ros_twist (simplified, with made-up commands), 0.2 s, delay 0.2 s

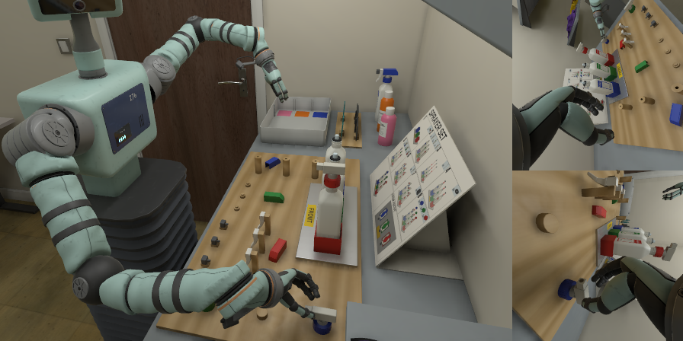R 605 -293 77, 71 0 -70, 0 100 0, 31, tips 13 17 105, 20 61 105, 5 61 105. L 428 338 272, 28 20 -94, -58 82 0, 36, tips 12 -15 104, 20 -63 105, 6 -64 105. Base. Camera 635 -724 647, -24 82 -52, 97 24 -5

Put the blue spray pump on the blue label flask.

right_twist: {linear: {x: 0.040, y: 0.002, z: -0.040}, angular: {x: 0.00, y: 0.00, z: 0.00}}
right_gripper: {position: 0.031}
right_thumb: {thumb_x: 0.000, thumb_y: 0.000, thumb_z: 0.000}
right_index: {index_x: 0.000, index_y: 0.000, index_z: 0.000}
right_middle: {middle_x: 0.000, middle_y: 0.000, middle_z: 0.000}
left_twist: {linear: {x: 0.000, y: 0.000, z: 0.000}, angular: {x: 0.00, y: 0.00, z: 0.00}}
left_gripper: {position: 0.037}
left_thumb: {thumb_x: 0.000, thumb_y: 0.000, thumb_z: 0.000}
left_index: {index_x: 0.000, index_y: 0.000, index_z: 0.000}
left_middle: {middle_x: 0.000, middle_y: 0.000, middle_z: 0.000}
cmd_vel: {linear: {x: 0.000, y: 0.000}, angular: {z: 0.00}}
